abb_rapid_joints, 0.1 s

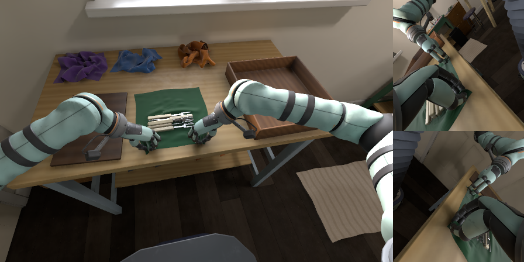R joints 61 59 -56 111 107 -63 -16, 461 -104 10, 1 3 -100, 4 100 3, 4, tips 14 33 101, 18 47 103, 4 53 103. L joints 56 46 -45 108 102 -77 -8, 462 62 10, 0 -3 -100, -3 100 -3, 4, tips 14 -33 101, 17 -48 103, 3 -52 103. Torso joints 152. Base. Camera 201 -16 488, 52 -14 -84, -18 -98 5
T_ROB_R: MoveAbsJ [61.4,59.2,-55.8,110.6,107.4,-63.3,-16.4], vmax, fine, tool0;
T_ROB_R: g_MoveTo 4.2;
T_ROB_R: Set_thumb [13.8,33.0,101.5];
T_ROB_R: Set_index [17.6,47.1,103.0];
T_ROB_R: Set_middle [3.6,52.6,103.2];
T_ROB_L: MoveAbsJ [56.0,46.5,-45.5,108.2,101.9,-76.6,-8.0], vmax, fine, tool0;
T_ROB_L: g_MoveTo 4.5;
T_ROB_L: Set_thumb [13.8,-33.3,101.3];
T_ROB_L: Set_index [17.5,-48.4,103.2];
T_ROB_L: Set_middle [3.1,-52.3,103.3];
Set_torso [151.6];
Set_base [0.0,0.0,0.0];

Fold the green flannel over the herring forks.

T_ROB_R: MoveAbsJ [61.5,58.7,-56.1,110.3,107.0,-63.3,-16.3], vmax, fine, tool0;
T_ROB_R: g_MoveTo 0.8;
T_ROB_R: Set_thumb [13.8,36.0,101.5];
T_ROB_R: Set_index [17.6,46.3,103.2];
T_ROB_R: Set_middle [3.6,50.6,104.2];
T_ROB_L: MoveAbsJ [56.1,45.8,-45.8,107.6,101.4,-76.5,-8.0], vmax, fine, tool0;
T_ROB_L: g_MoveTo 1.1;
T_ROB_L: Set_thumb [13.7,-35.4,101.8];
T_ROB_L: Set_index [17.5,-46.8,103.4];
T_ROB_L: Set_middle [3.1,-50.3,104.3];
Set_base [0.1,0.1,0.0];
